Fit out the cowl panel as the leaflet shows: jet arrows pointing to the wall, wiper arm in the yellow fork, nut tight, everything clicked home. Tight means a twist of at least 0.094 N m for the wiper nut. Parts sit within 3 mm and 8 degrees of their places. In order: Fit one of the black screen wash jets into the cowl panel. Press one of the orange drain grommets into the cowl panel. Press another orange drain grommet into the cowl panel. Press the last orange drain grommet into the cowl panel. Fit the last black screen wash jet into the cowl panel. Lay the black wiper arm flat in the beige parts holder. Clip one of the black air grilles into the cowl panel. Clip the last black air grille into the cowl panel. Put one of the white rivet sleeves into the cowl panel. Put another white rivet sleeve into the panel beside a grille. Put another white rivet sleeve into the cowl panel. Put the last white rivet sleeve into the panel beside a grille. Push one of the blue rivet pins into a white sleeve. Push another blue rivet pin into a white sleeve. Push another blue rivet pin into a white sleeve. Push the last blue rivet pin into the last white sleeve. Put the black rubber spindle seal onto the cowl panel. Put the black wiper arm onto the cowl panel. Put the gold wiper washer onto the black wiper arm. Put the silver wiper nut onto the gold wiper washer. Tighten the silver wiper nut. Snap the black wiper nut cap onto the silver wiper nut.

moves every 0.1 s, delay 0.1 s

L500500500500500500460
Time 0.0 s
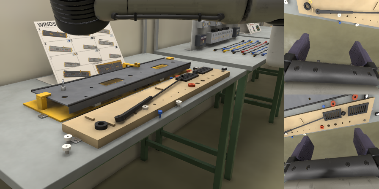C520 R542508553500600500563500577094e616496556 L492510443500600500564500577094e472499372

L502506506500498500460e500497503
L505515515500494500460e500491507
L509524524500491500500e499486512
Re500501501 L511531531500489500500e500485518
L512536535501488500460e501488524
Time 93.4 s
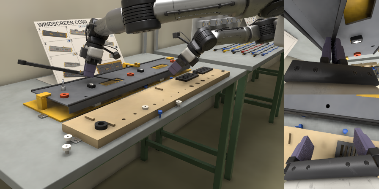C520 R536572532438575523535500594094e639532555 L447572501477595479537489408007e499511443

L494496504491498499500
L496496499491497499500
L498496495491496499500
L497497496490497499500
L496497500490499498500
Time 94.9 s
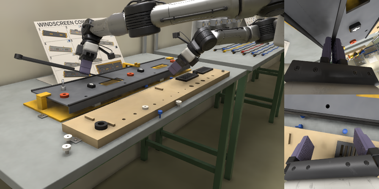C520 R536572532438575523535500594094e639532555 L444570501484586451538460417007e500515460

hold
L499499500
hold
hold
L496497505505505503500
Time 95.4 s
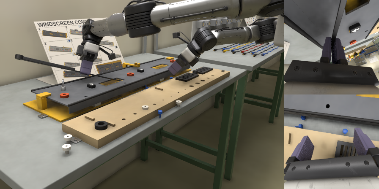C520 R536572532438575523535500594094e639532555 L445570501484586451538460417007e500515460

L493495509511509506500
L492495509515510507500
L493496507515510507500
L496498504515508505500
L499500500516506504500
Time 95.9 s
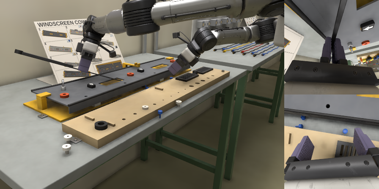C520 R536572532438575523535500594094e639532555 L442568505470592477526484405007e499512448

L501501498516505504500
L502501497515505503500
L503501497509502502500
L503501497504499500500
L504502498501498499500
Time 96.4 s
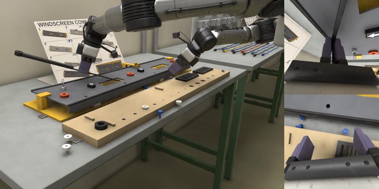C520 R536572532438575523535500594094e639532555 L443569504466594497522505402007e499508437

L503502498500498499500
L504502497500497500500
L504502497500497499500
L504502497500497499500
L504502498500498499500
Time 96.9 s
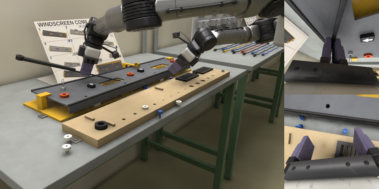C520 R536572532438575523535500594094e639532555 L445571502469595496527505404007e499508436

L504502498500498500500
L504502498500497500500
L505502498500497499500
L505502497500497499500
L504502497500497500500
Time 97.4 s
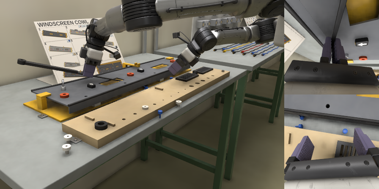C520 R536572532438575523535500594094e639532555 L447572501472596495533505406007e499507435

L504502497501497500500
L508502498504497501500
L511503498508497502500
L513504498510496503500
L512504497509496502500
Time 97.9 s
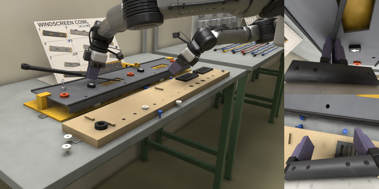C520 R536572532438575523535500594094e639532555 L452574500470595503538515409007e500504429

L500500494505497502500
L488496491502498502500
L487495493500499502500
hold
hold
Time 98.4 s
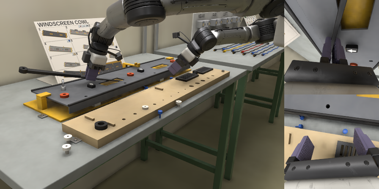C520 R535572532438575523535500594094e639532555 L450574497468595507541520411007e501502426

hold
hold
L494495502496502501500
L488492505493504501500
L485491507492506501500
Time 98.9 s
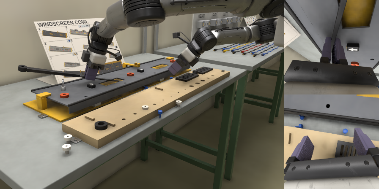C520 R536572532438575523535500594094e639532555 L448573498468595503538516409007e500504429

L486491507492506502500
L487491506492505502500
L488491506492505502500
L489491508493506502500
L491491509493506503500
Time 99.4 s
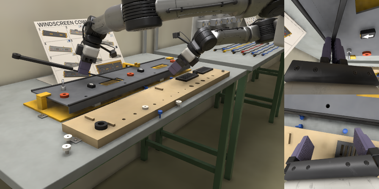C520 R536572532438575523535500594094e639532555 L441568502466594494528504404007e499508437

L492491509493506504500e498502515
L493491509494506504500e498499513
L493491509494507504500
L494492508494507503500
L499498509497507501500
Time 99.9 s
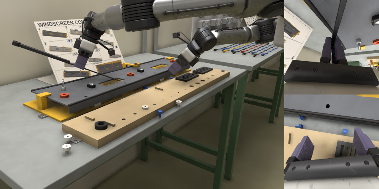C520 R536572532438575523535500594094e639533555 L438565506461591488517495402007e498508442

L503504507500505499500
L506508503501501497500
L507508498500496497500
L505505497500495498500
L504503497500497499500
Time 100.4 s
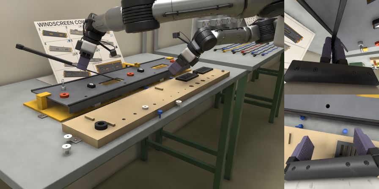C520 R536572532438575523535500594094e639533555 L441567507465593488516493402007e499510444

L503502497500497499500
L503502497500497499500
L503501497500497499500
L503501497500498500500
L503502497500498500500
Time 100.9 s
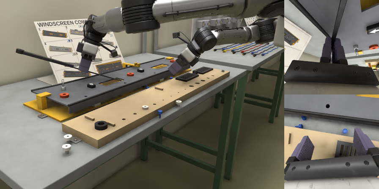C520 R536572532438575523535500594094e639533555 L442569506468594487521493402007e499510444

L503502496500498500500
L503502496500497499500
L503501497500497499500
L503501498500498499500
L503501497500498500500
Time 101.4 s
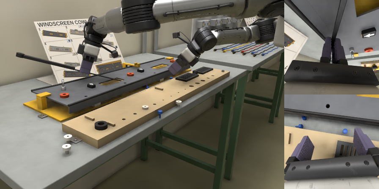C520 R536572532438575523535500594094e639533555 L444570504471595486526493404007e499510442

L504502497500497500500
L504502497500497499500
L504502497500497499500
L503502497500498500500
L504502497500497500500
